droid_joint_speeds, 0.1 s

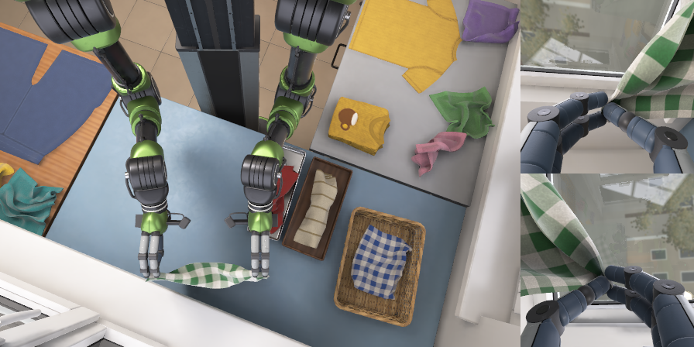R joints -20 -8 134 -14 -83 16, 567 -125 447, 100 0 -9, 9 -1 100, 0, tips 0 -6 142, 12 6 144, -12 6 144. L joints -20 -8 135 -14 -84 16, 565 127 448, 100 0 -9, -9 0 -100, 0, tips 0 5 142, 12 -8 144, -12 -7 144. Torso joints 770. Base. Camera 526 120 1268, -23 1 -97, 0 100 1

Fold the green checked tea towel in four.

[0.00, 0.00, -0.01, 0.00, 0.01, 0.00, 1.00, 0.000, 0.000, 0.000, 0.000, 0.000, 0.000, 0.000, 0.000, 0.000, -0.01, -0.02, 0.02, -0.01, 0.00, 0.01, 1.00, 0.000, 0.000, 0.000, 0.000, 0.000, 0.000, 0.000, 0.000, 0.000, 0.090, 0.000, 0.000, 0.00]
